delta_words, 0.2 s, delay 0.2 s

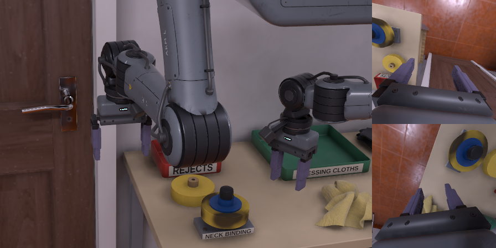R 260 659 1170, 0 100 0, -76 0 65, 54. L -110 600 1157, 0 100 0, -96 0 -28, 94. Base. Camera 819, 2 42 91, 100 -5 0

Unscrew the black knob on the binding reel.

R right 0 L right 0 B522545500
